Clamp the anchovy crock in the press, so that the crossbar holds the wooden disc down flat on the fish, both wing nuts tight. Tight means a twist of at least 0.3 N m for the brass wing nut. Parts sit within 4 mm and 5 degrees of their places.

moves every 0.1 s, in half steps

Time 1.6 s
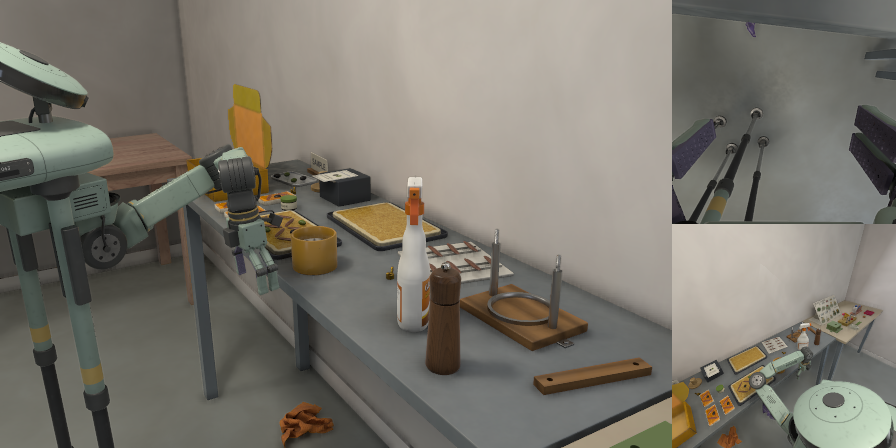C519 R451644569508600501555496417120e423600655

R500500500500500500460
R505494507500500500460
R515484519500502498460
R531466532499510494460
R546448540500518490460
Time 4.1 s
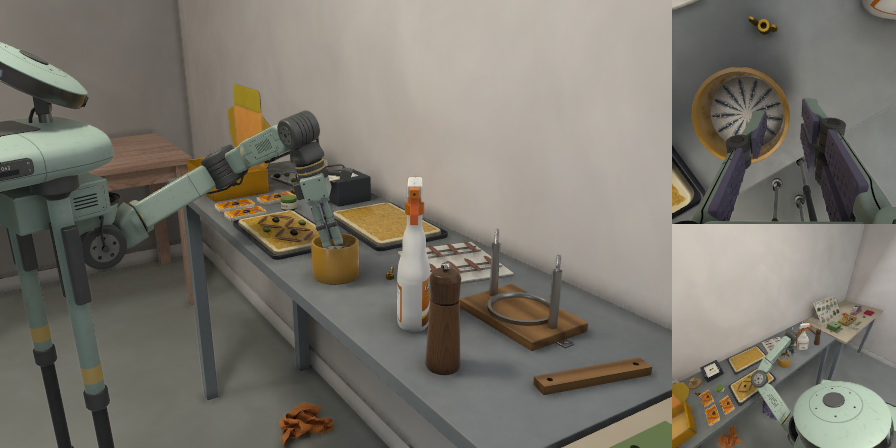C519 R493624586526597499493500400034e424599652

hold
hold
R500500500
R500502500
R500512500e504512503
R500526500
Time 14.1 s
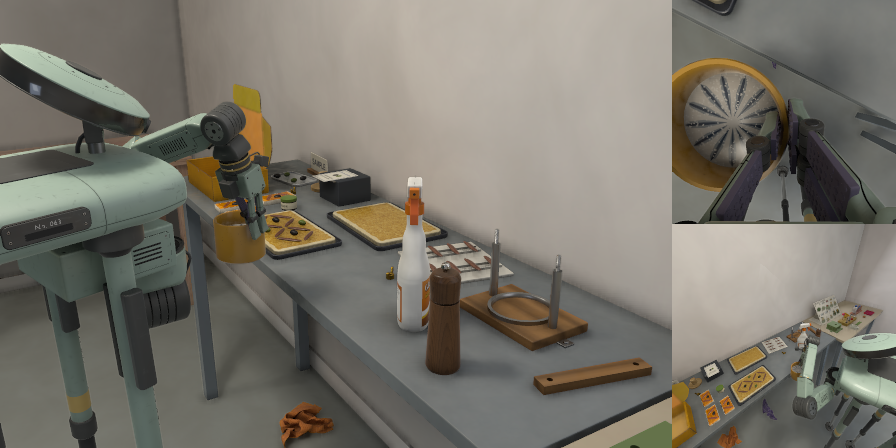C519 R454614573516596522581499441007e369593600

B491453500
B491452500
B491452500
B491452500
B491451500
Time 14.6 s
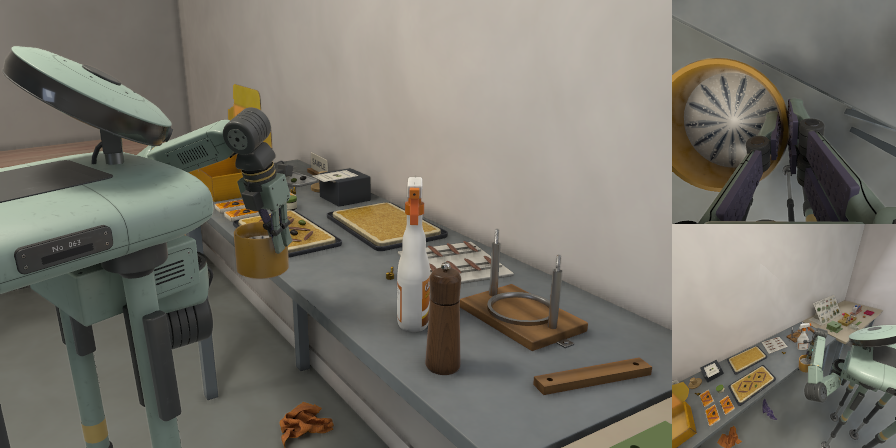C519 R468614553516596521581499441007e383593579

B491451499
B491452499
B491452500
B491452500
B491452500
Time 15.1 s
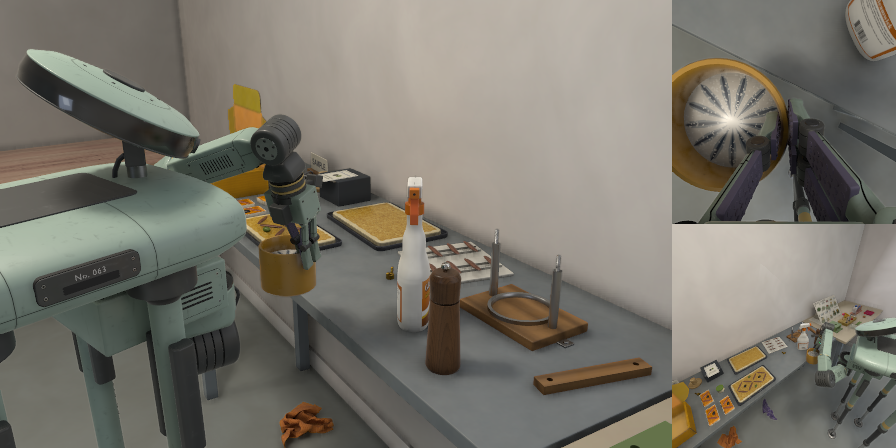C519 R484614531516596521581499441007e399593558

B491452500
B491453500
B491452500
B491452499
B491452499
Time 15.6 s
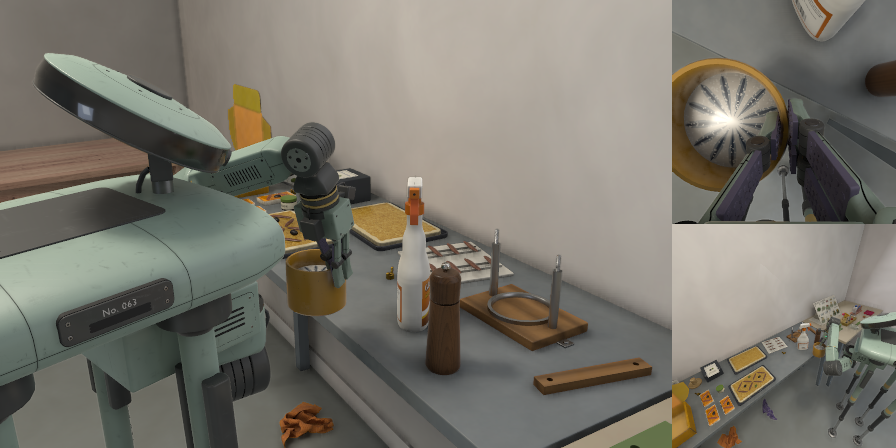C519 R498614510516596521581499441007e414593537

B491453500
B491454500
B491455500
B492456500
B492457500
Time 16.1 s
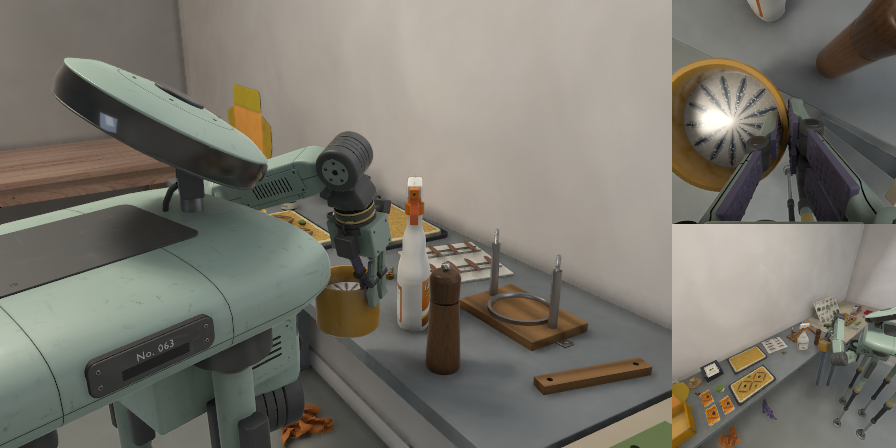C519 R512614490516596521581499441007e428593516

B492457500
B492457499
B492459499
B492460500
B492461500
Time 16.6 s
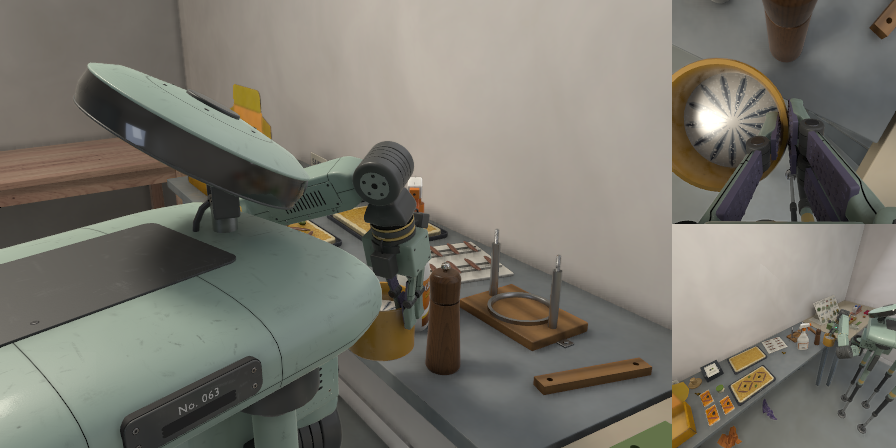C519 R525614471516596521581499441007e441593498

B493462500
B493463500
B494464500
B494466500
B494467500
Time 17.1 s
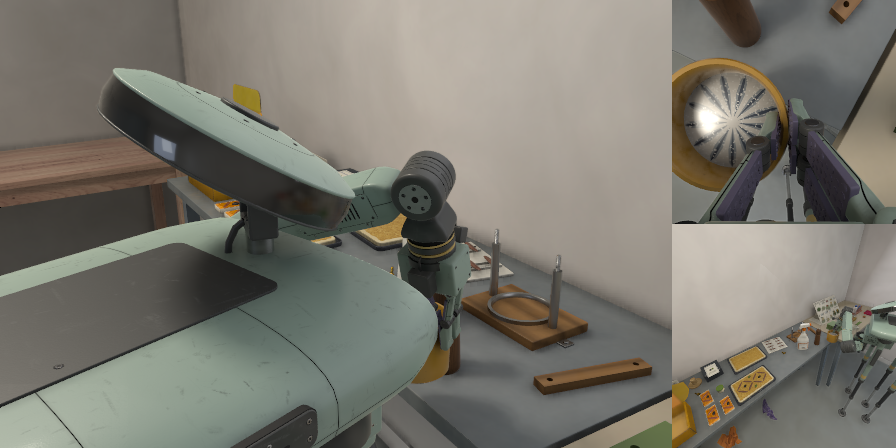C519 R536614456516596521581499441007e452593482

B493468500
B494469499
B494471499
B495472500
B495473500
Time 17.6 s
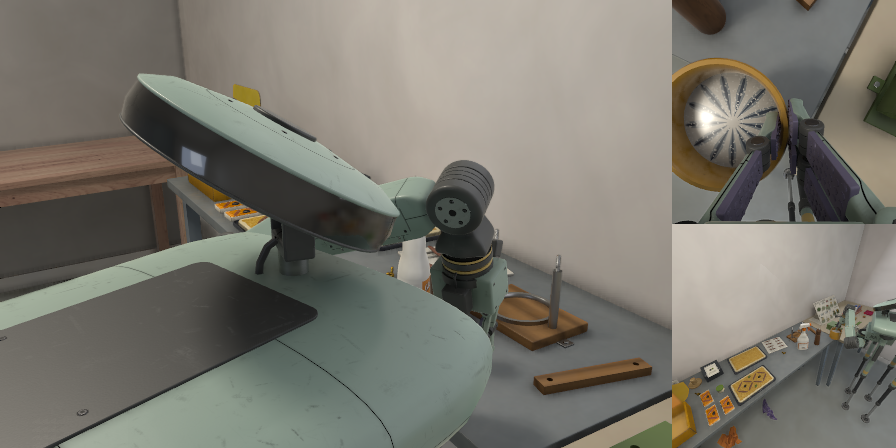C519 R546614442516596521581499441007e461593468

B496475500
B496477500
B496479500
B496480500
B496482500
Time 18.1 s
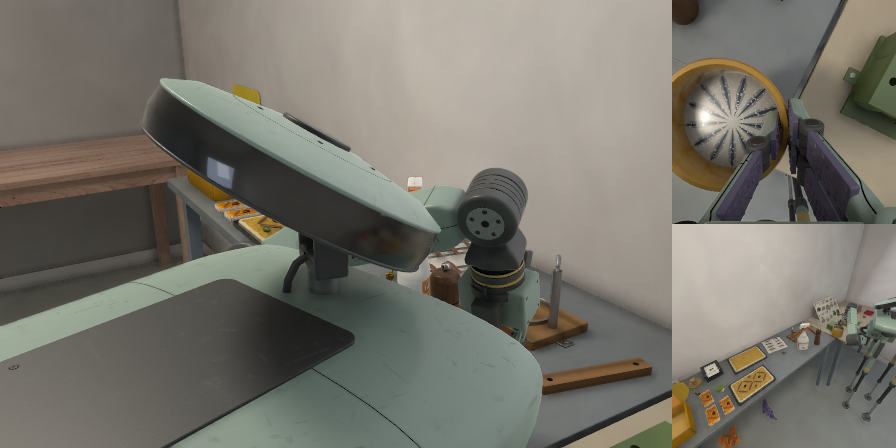C519 R552614432516596521581499441007e468593458

B497483500
B497485500
B497486500
B498488500
B498491500
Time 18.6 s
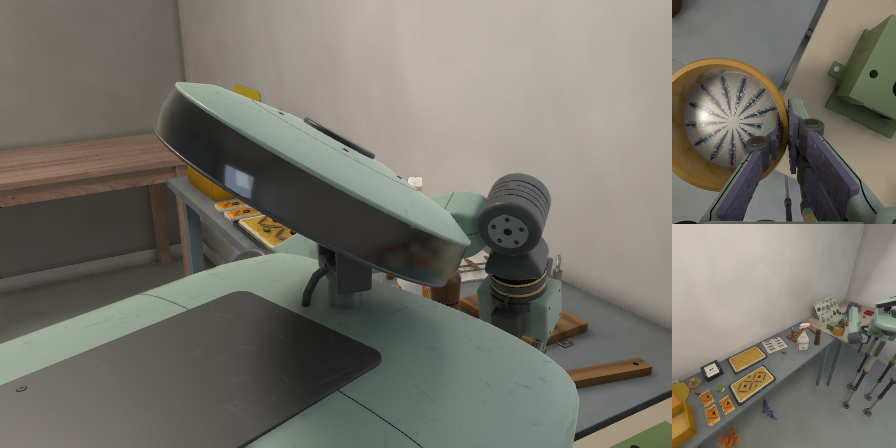C519 R557614426517596521581499441007e473593452

B499492500
B499494500
B499496500
B499498500
hold
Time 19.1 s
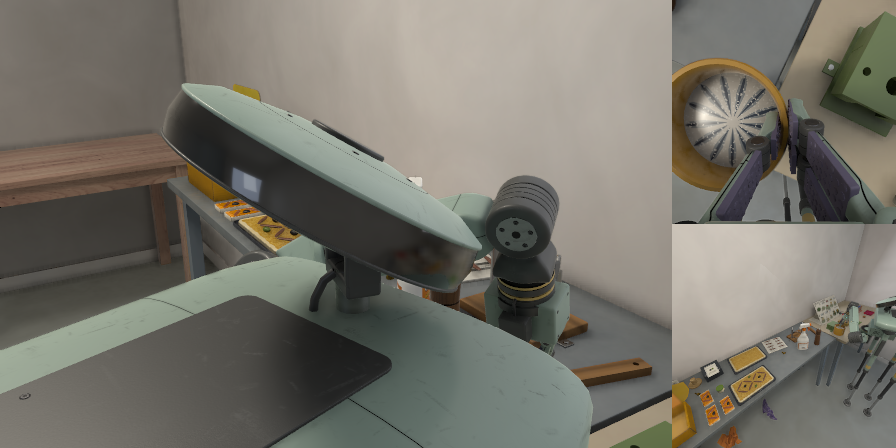C519 R558614424516596521581499441007e475593449

hold
R509496518
R520496540
R536494565502498502500
R547494585502496502500
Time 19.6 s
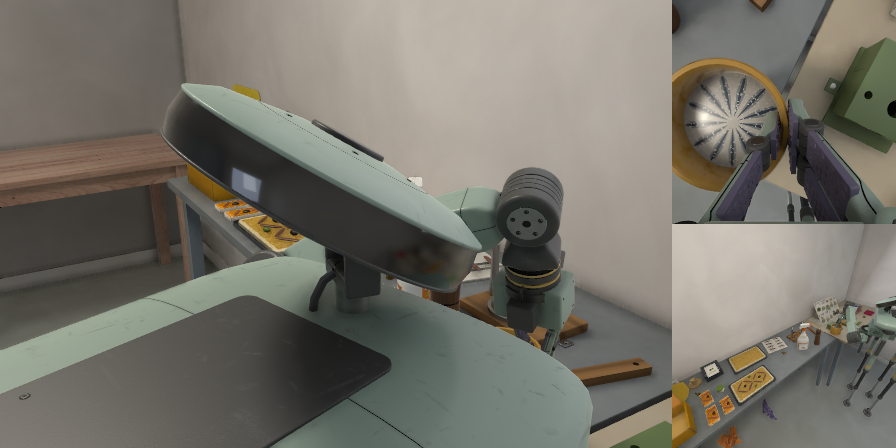C519 R563614434516596521581499441007e476594451

R551494598502494502500
R550494602502492500500
R548494603502488500500e534506518
R545494605502486500500e538504516
R541494606502486500500e538498513
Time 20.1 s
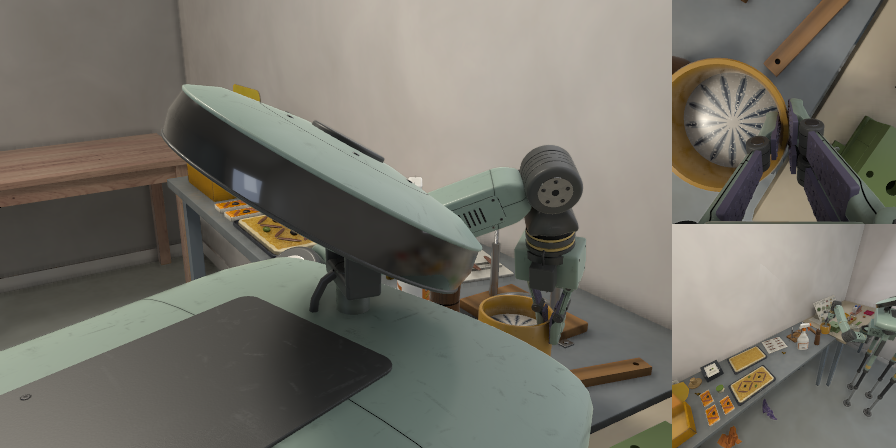C519 R576614462514597521586499449007e486595455

R538492610504486501500
R532490611504486501500
R528492610504486503500
R520494611502484502500
R514494612502482500500
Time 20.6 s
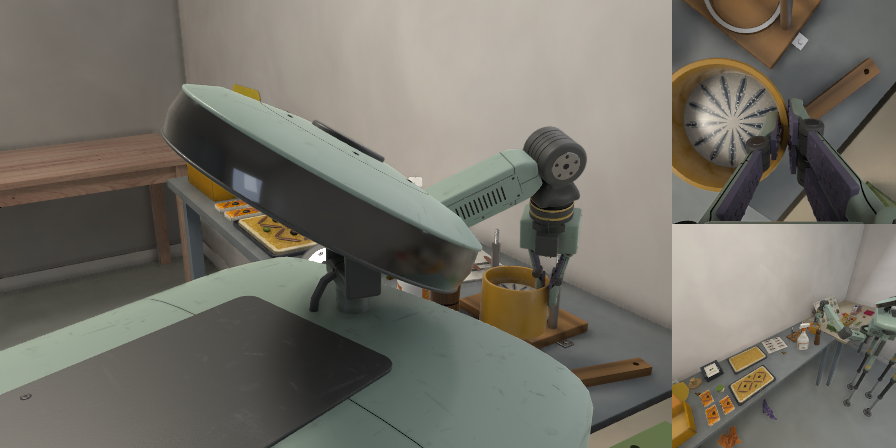C519 R583614491511597523592499461007e497594458

R508496613504482501500
R503498614504482501500
R499504613504480501500
R498510609504480501500
R507520607504480503500
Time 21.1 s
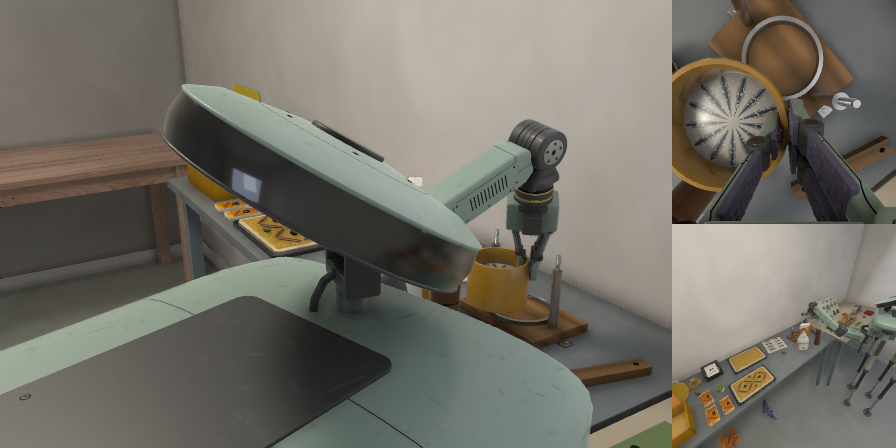C519 R583617521507597525597499477007e509595460

R519526592504484503500
R528524565504490503500
R528518539504494501500
R518506513
R506496501
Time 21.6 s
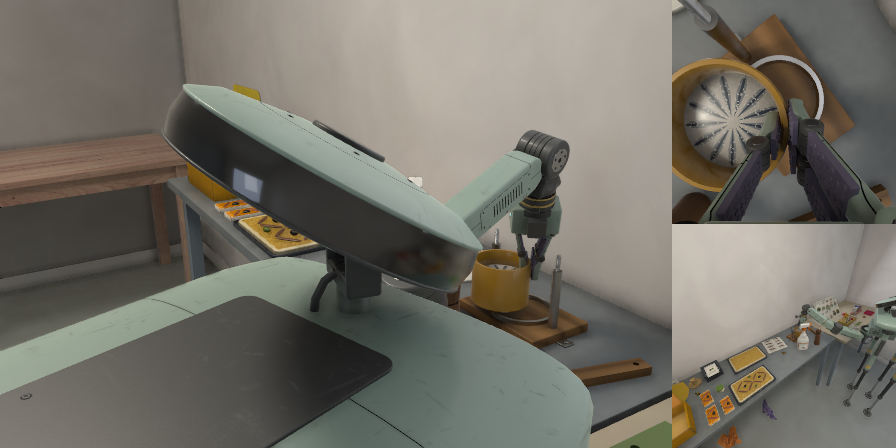C519 R589623534505596526599499483007e524599461

hold
R500492498500500502500
R500494498
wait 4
R498494498
hold
hold
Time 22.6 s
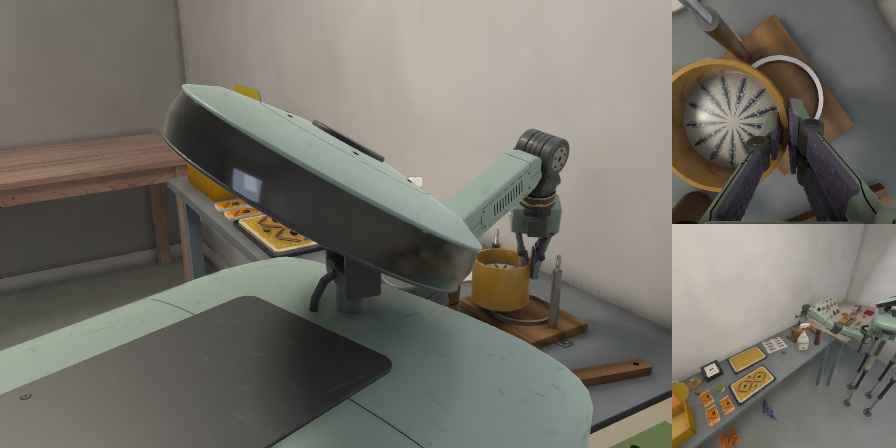C519 R589623534505596526599499483007e525598461

hold
R520498501499500504500
R541502507
R555504509
R551504509
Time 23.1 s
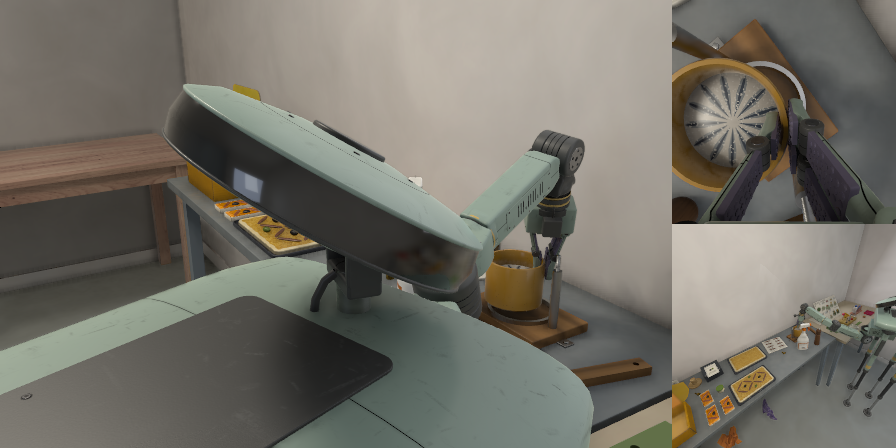C519 R597624535505597525599499483007e536599459

R532506505
R516510501
R504516501
R500518498500500502500
R498514498
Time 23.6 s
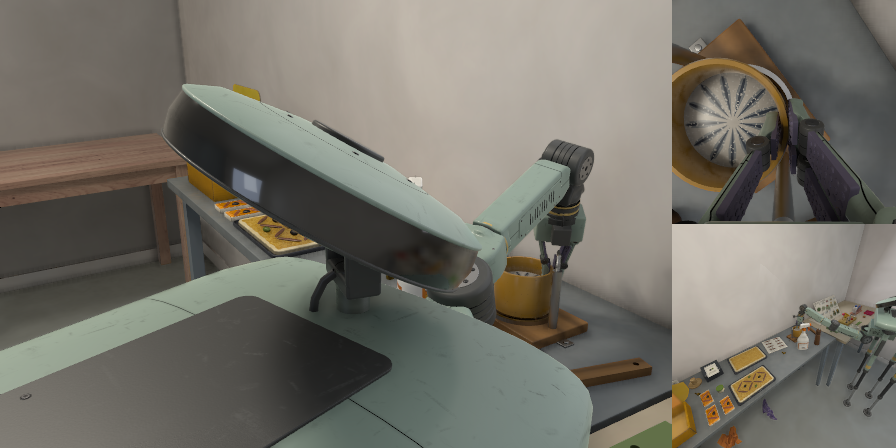C519 R601629536505597525599499484007e541601458

R498508498
R498502498
R498500498
hold
hold
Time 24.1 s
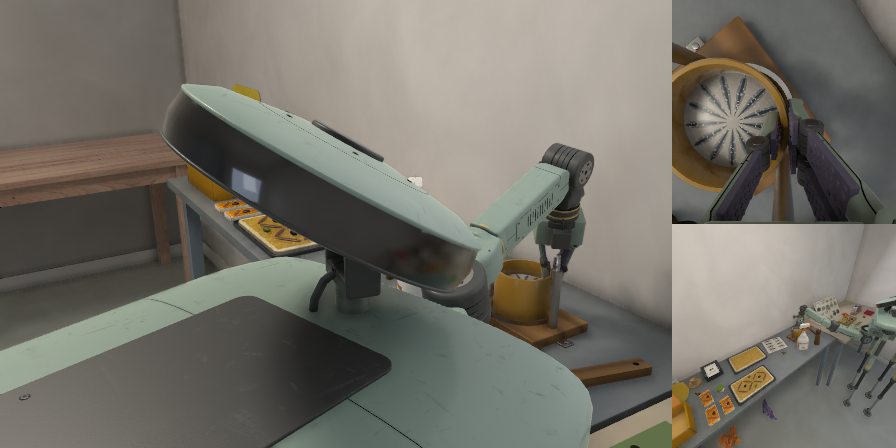C519 R601630536505597525599499483007e540602459

R498504500498500500519
R498502500
hold
R500496498
R499484494504500499500
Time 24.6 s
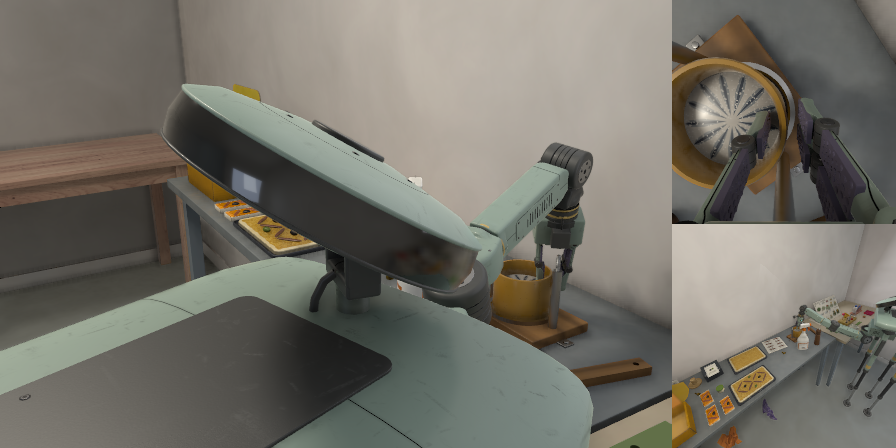C519 R601629536505597525599499483026e540602459

R498466489509500497500
R496450487509500495500
R496444489507500495500
R489442492505498493500
R480440497506496491533
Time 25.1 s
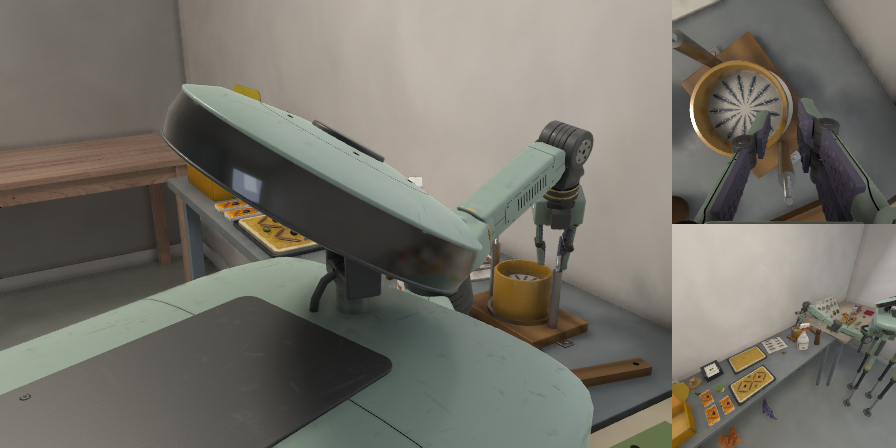C519 R599616533510594532599495484026e533596458

R474436500510496488500
R467434501517496485500
R458424499524496480500e404482504
R449412500528494476500e402496506
R449406500528494478500e419500501
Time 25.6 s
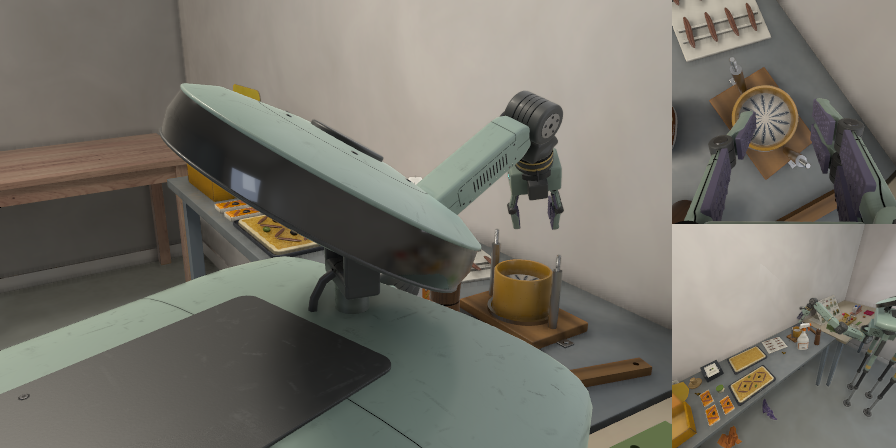C519 R588595533523583550597481486059e513591458

R458410499524496480500e443504501
R472428499516498487500e470498497
R482450501509498493500e491492494
R492476501
hold
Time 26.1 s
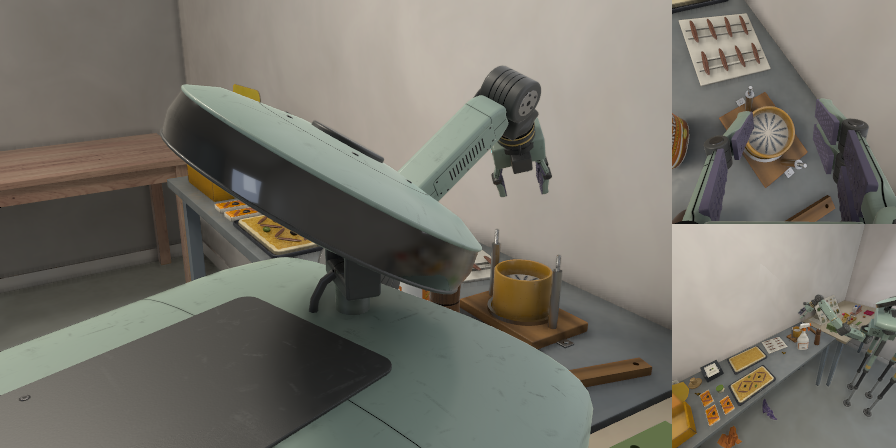C519 R582581533529575559596475486059e505590457

hold
hold
hold
hold
R502502502
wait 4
B500501500
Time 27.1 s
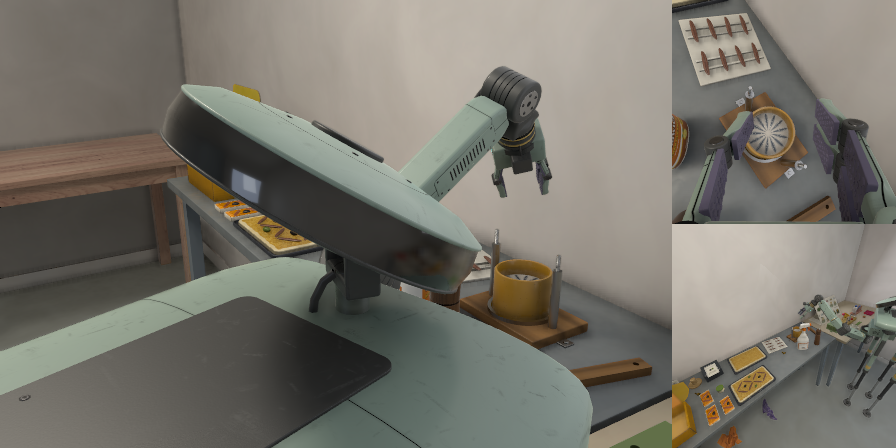C519 R583582533528576559596475486059e505590457

B501503500
B502505500
B503507500
B504509500
B504511500
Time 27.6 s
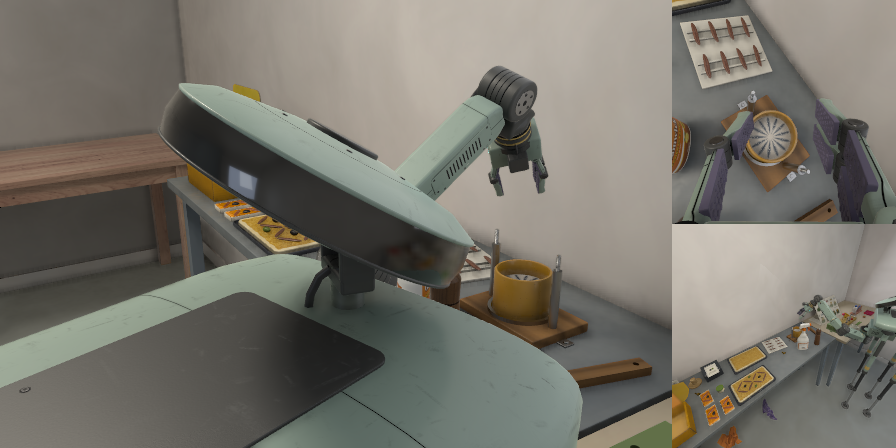C519 R581582536528576559596475486059e504590460

B505513500
B506515500
B507518500
B507520500
B508521500
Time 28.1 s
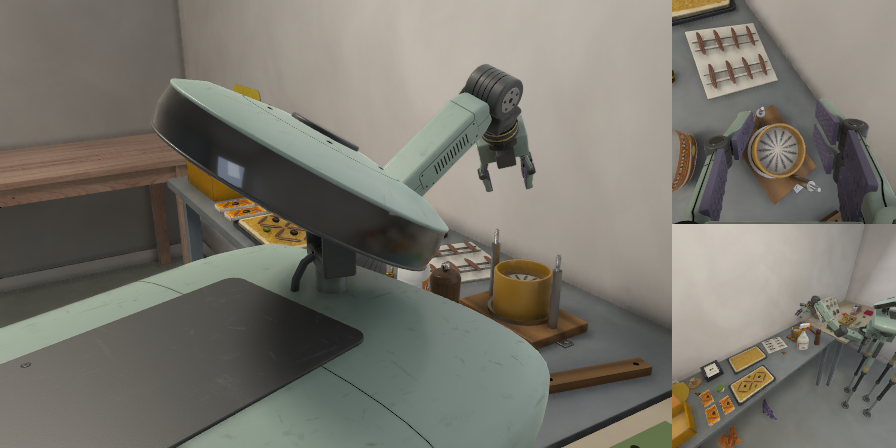C519 R578582544528576559596475486059e500590468

B509523500
B509524500
B510526500
B511529500
B512530500
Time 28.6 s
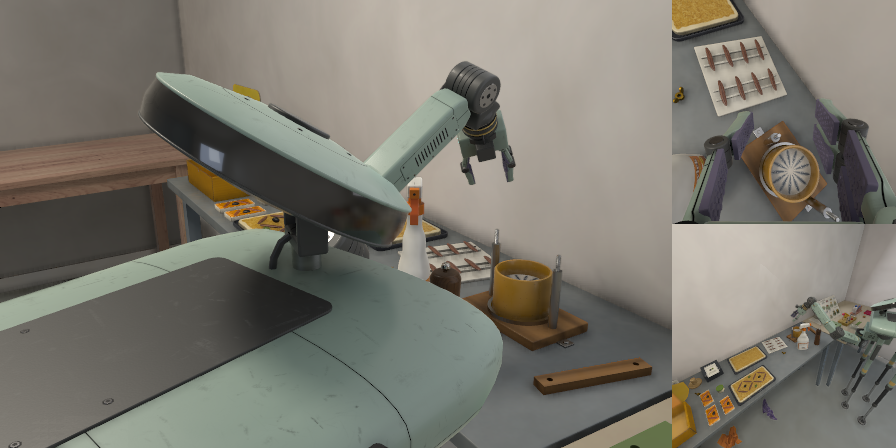C519 R572582557528576559596475486059e494590481

B512531500
B512533501
B513535500
B514536500
B515537500
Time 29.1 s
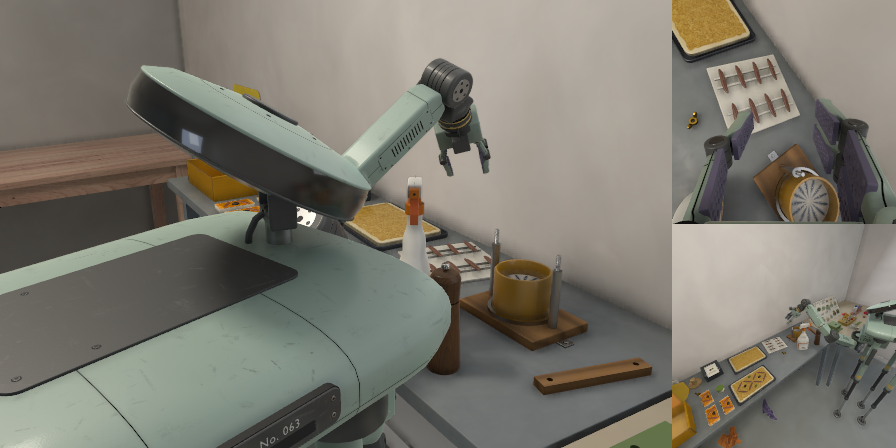C519 R564582574528576559596475486059e487590499

B515538500
B515540500
B515541500
B516542500
B517543500
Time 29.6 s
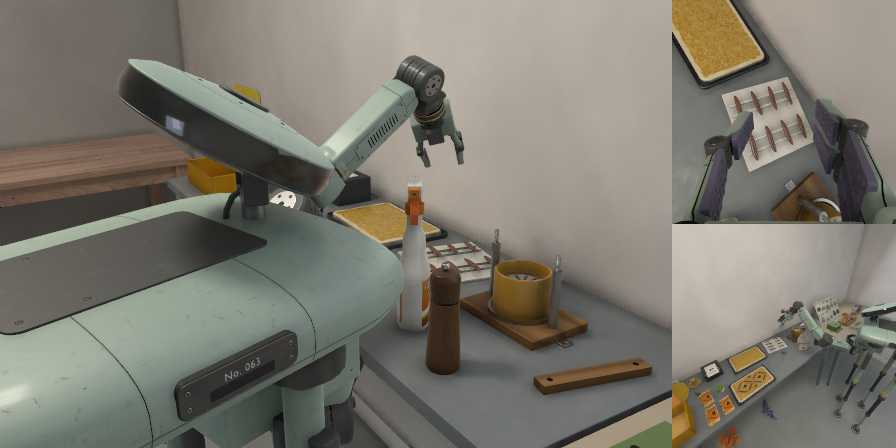C519 R554582595528576559596475486059e477590519

B517544501
B517546501
B517546500
B517546500
B518547500
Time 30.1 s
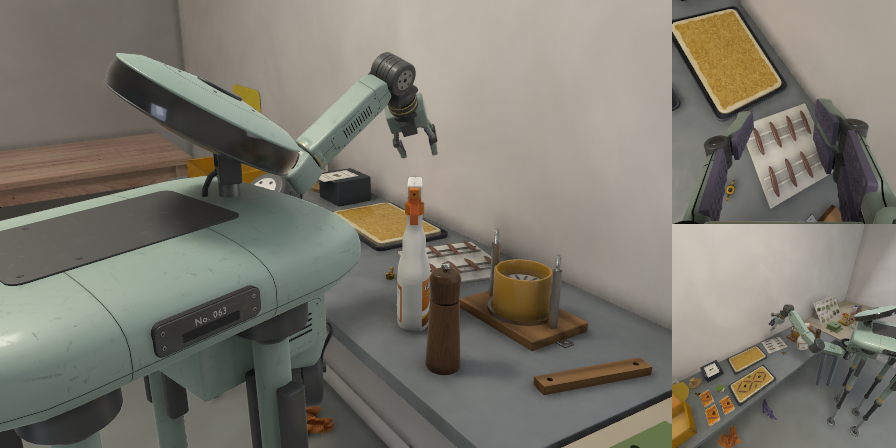C519 R544582618528576559596475486059e466590542

B518547500
B519548500
B519548500
B519549500
B518548500
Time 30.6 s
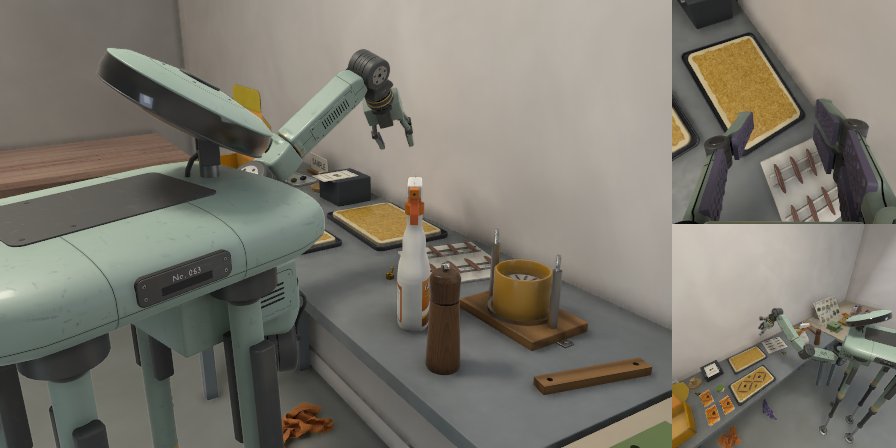C519 R532582643528576559596475486059e455590567

B518548500
B518548500
B519548500
B518547501
B518547501
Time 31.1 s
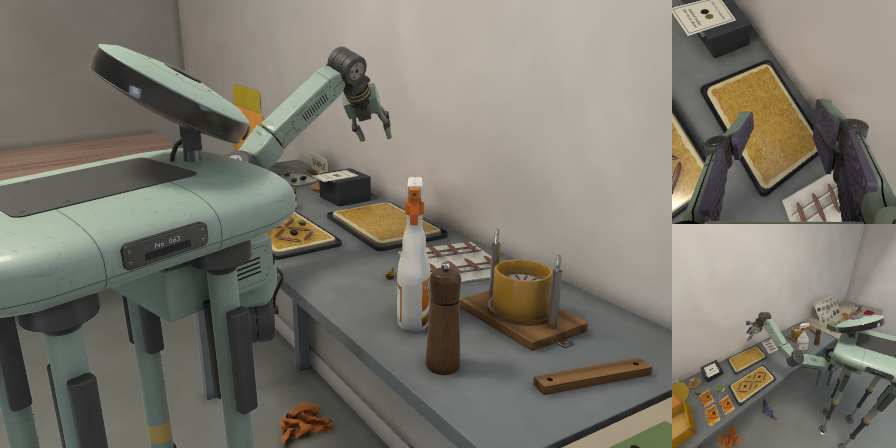C519 R521582668528576559596475486059e444590592

B518547500
B518547500
B517546500
B517545500
B518545500
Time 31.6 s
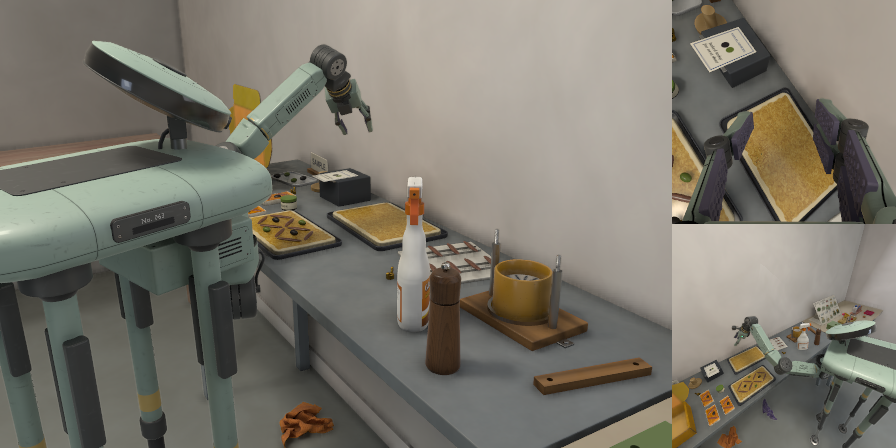C519 R510582691528576559596475486059e433590615

B517544500
B516543500
B516541500
B516541500
B515539500
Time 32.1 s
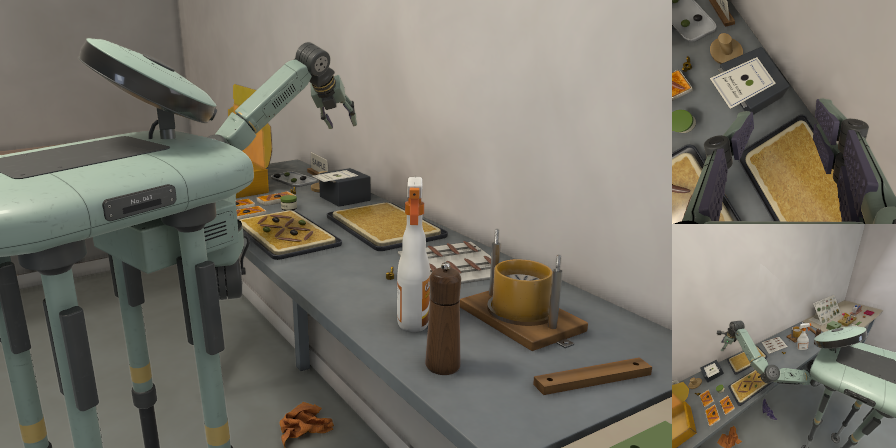C519 R500582713528576559596475486059e423590637

B514538500
B514536500
B513535500
B513534500
B512532501
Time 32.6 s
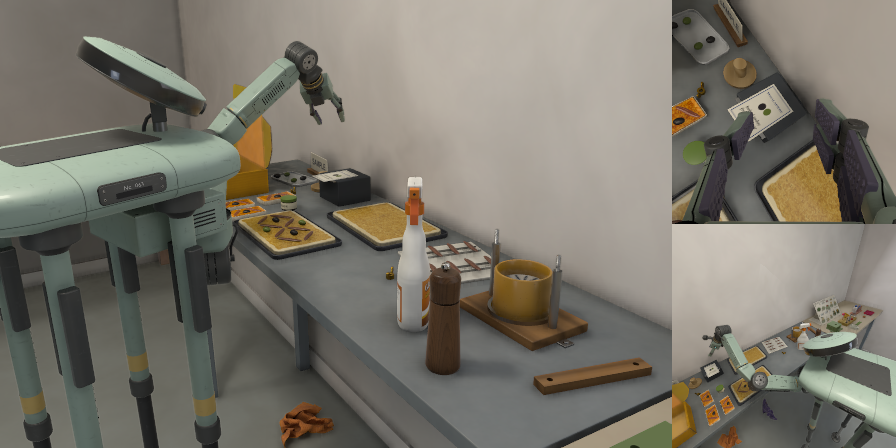C519 R491582732528576559596475486059e414590656

B512531501
B511529500
B511528500
B510526500
B509523500
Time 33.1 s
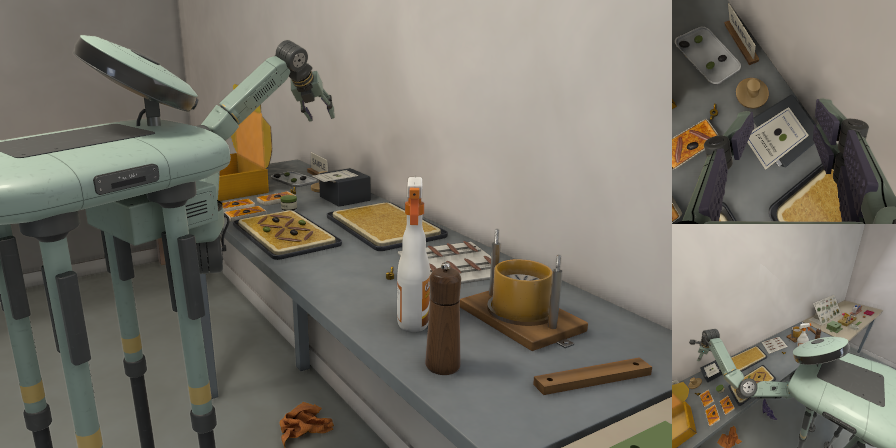C519 R484582747528576559596475486059e407590670

B508522500
B508520500
B507518500
B506516500
B505514500
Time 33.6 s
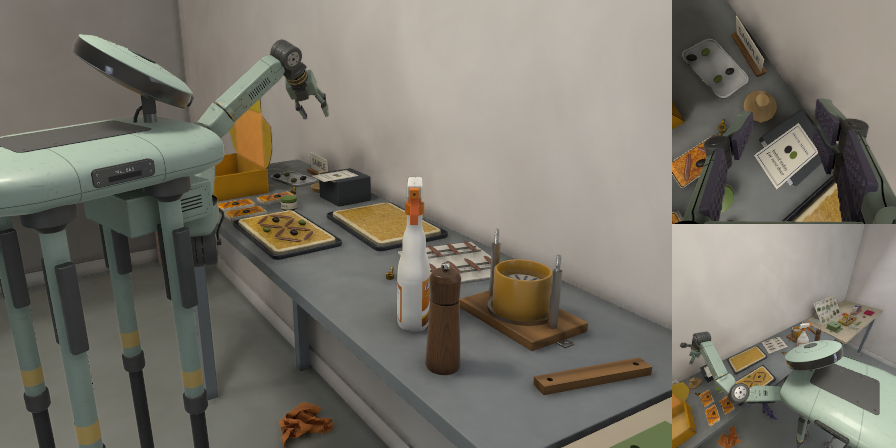C519 R480582756528576559596475486059e403590680

B505512500
B504510500
B503508500
B502506500
B502504500
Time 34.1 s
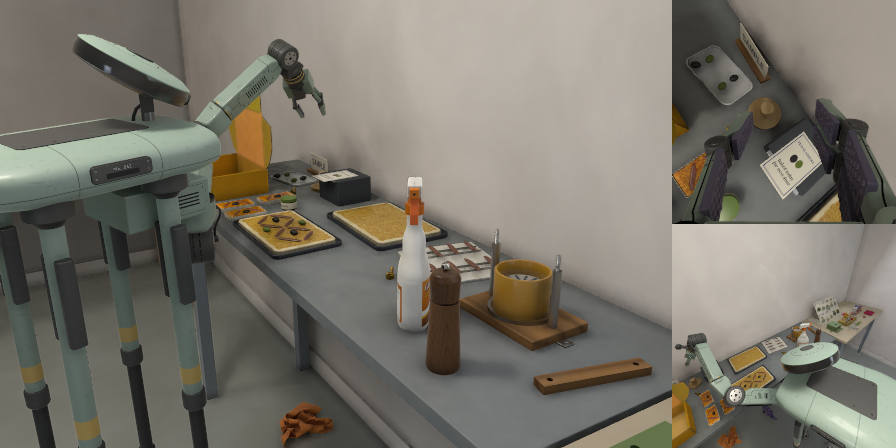C519 R477582761528576559596475486059e400590685

hold
hold
hold
hold
hold
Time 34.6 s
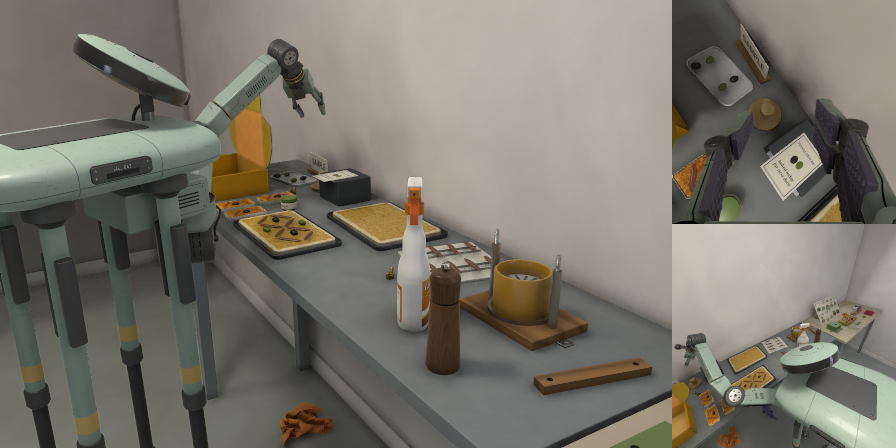C519 R477582762528576559596475486059e400590686

R505518507500498502500
R508538515499496504500
R513564529499488508500
R516582537498482514500
R519594542495478517500
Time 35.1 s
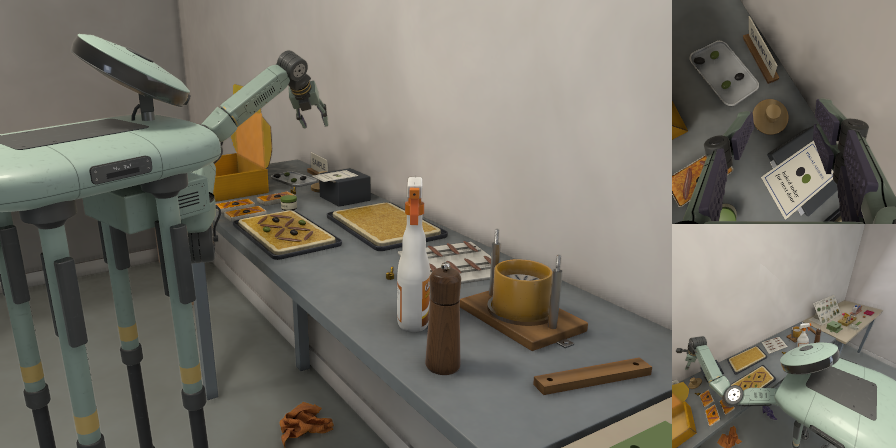C519 R480594767519578560598481494059e404594688

R517596543495478517500
R515598543495478517500
R513600541493478515500
R512596538493480515500
R510590538494484513500
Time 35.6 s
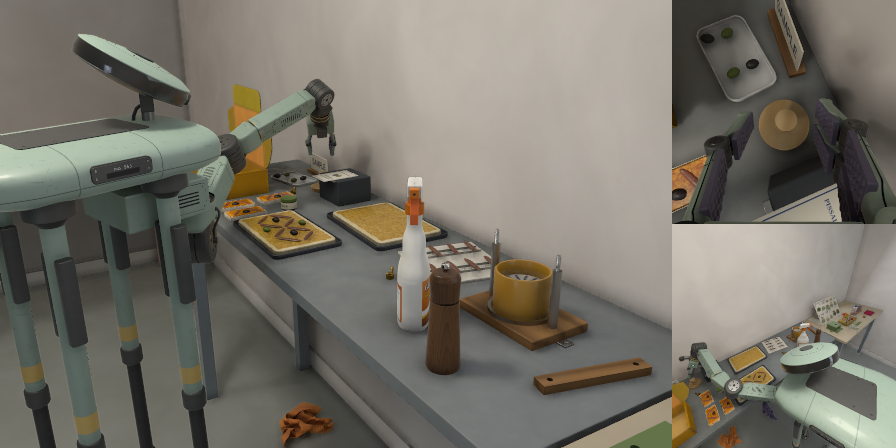C519 R484620778495582557599496515059e421602690

R507570532497490508500
R504546523
R502520511
R501506504500500500500
hold
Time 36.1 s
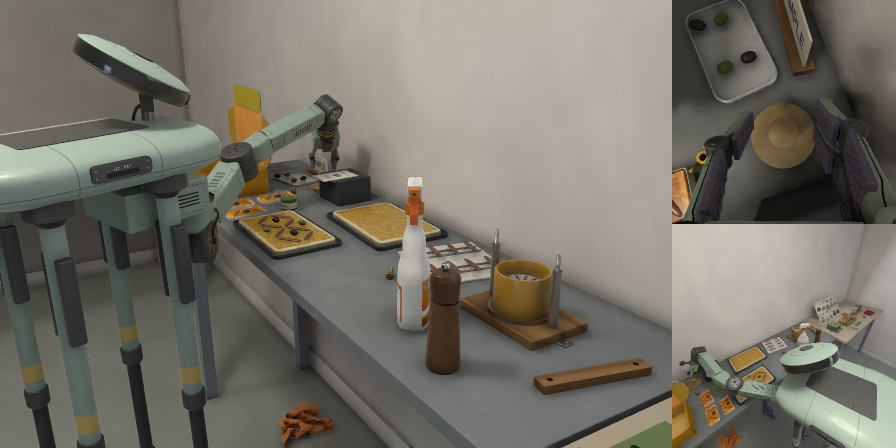C519 R485631783489583555598500519059e428606690

R500500500
hold
hold
R500498500
hold
R500498498
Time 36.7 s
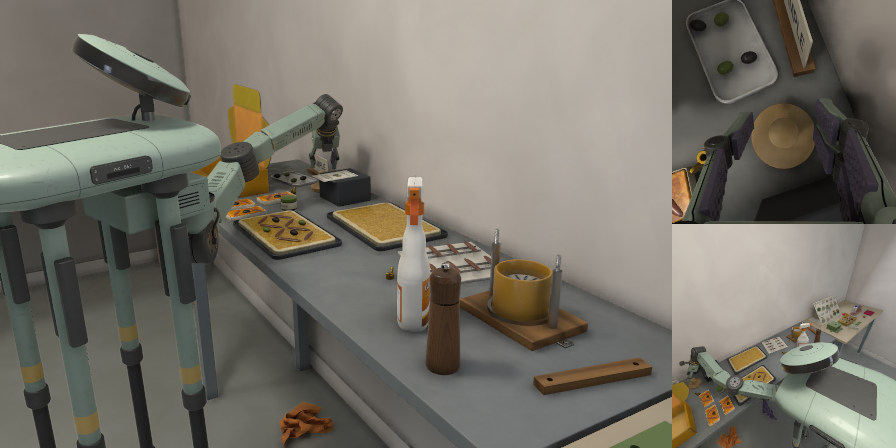C519 R485630783489583555598500519059e429606690

hold
hold
hold
R500514500
R500532500502498500500
R498546502
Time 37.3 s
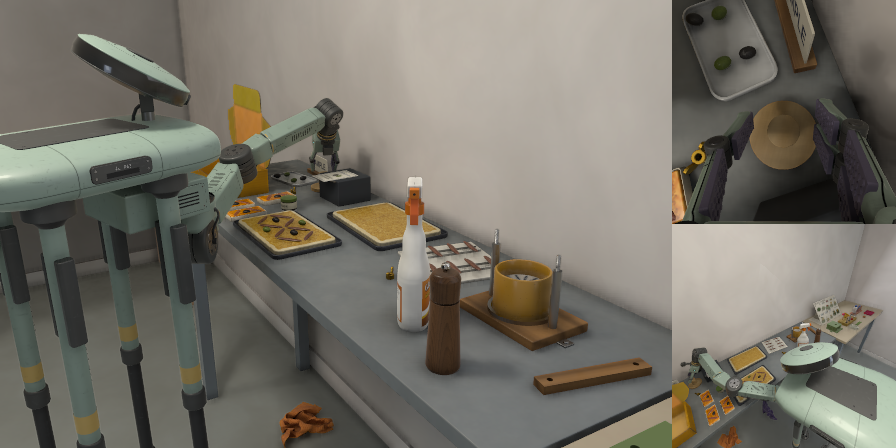C519 R485634783489583555598500520059e427608691

R498548502
R500542500
R500534500500500500460
R500520500500500500460
R500510500500500500460
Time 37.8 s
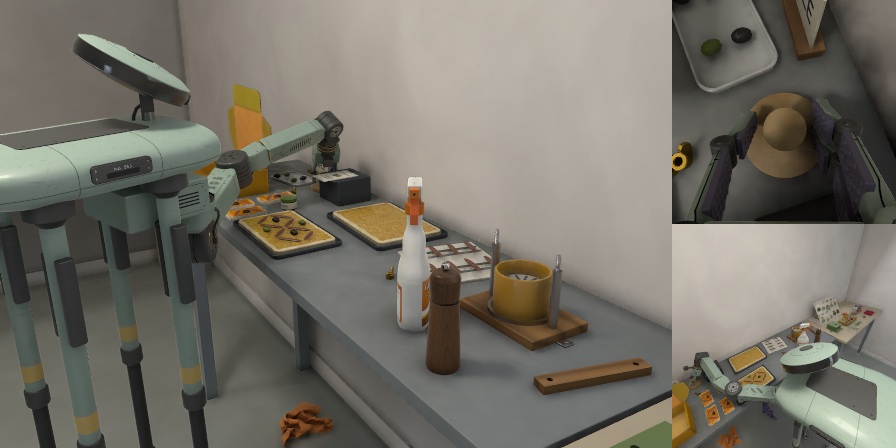C519 R485643783489582555598500520049e423612693

R500502500500500500465
hold
hold
hold
R500480500
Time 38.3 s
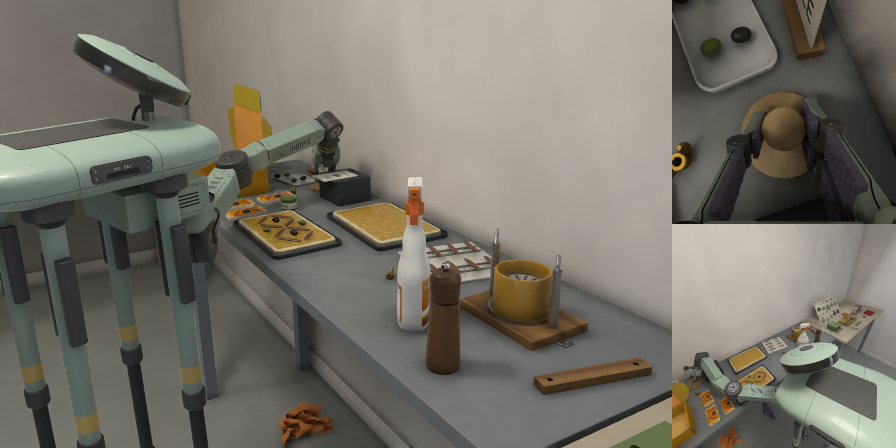C519 R484643783489582555598500520033e423612693

R500458498
R501426496501504496500
R497404495503508492500
R493392493506512487500
R490390488507516481500
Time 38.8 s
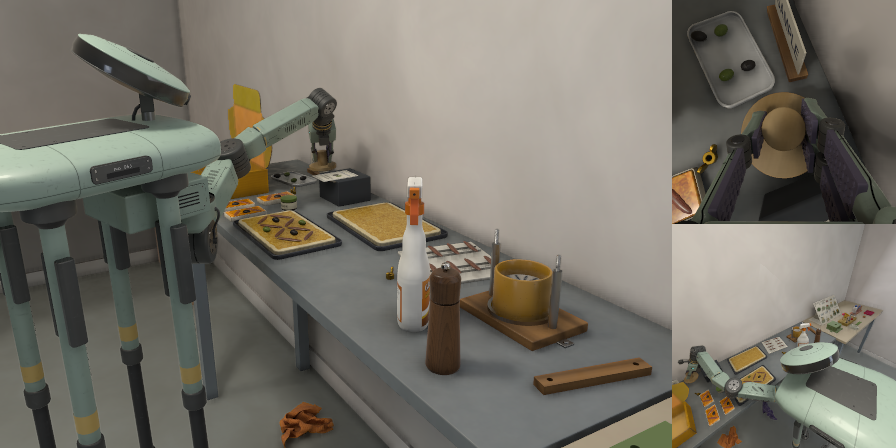C519 R484621782498581558599493514033e422604691

R488392484508518479500
R487392482508516479500e450472494
R487396480507514481500
R488396478505514483500
R488396474505514485500
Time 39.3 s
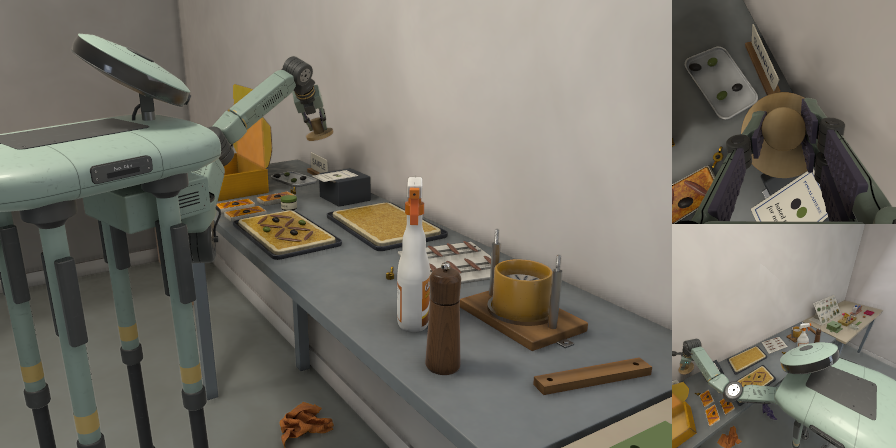C519 R480593777521576561597475498033e410595689

R488406474504512487500
R493426479
R494450487501502496500e510482489
R499476494e511496496
hold
